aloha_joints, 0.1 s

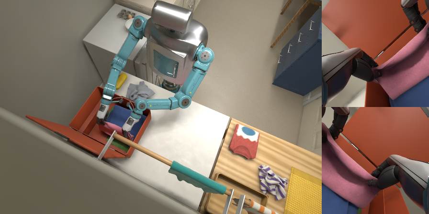R joints 54 13 -37 76 12 -54 27, 702 -113 164, 39 7 -92, 90 16 40, 5, tips 15 30 126, 22 49 125, 2 51 125. L joints 56 4 -47 76 -8 -69 52, 679 58 163, 39 3 -92, -92 -8 -40, 2, tips 16 -37 124, 20 -55 126, 5 -54 126. Torso joints 316. Base. Camera 830 397 1278, -35 -21 -91, -55 84 2
[0.984, 0.075, -0.813, 1.330, -0.143, -1.203, 0.911, 0.02, 0.016, -0.037, 0.124, 0.020, -0.055, 0.126, 0.005, -0.054, 0.126, 0.948, 0.226, -0.640, 1.335, 0.205, -0.941, 0.472, 0.05, 0.015, 0.030, 0.126, 0.022, 0.049, 0.125, 0.002, 0.051, 0.125, 0.316, 0.000, 0.000, 0.000]

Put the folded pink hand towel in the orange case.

[0.952, 0.079, -0.816, 1.365, -0.152, -1.232, 0.921, 0.00, 0.019, -0.066, 0.111, 0.019, -0.032, 0.115, 0.004, -0.043, 0.120, 0.913, 0.236, -0.640, 1.380, 0.189, -0.971, 0.489, 0.00, 0.019, 0.069, 0.110, 0.018, 0.027, 0.115, 0.005, 0.042, 0.120, 0.316, 0.000, 0.000, 0.000]
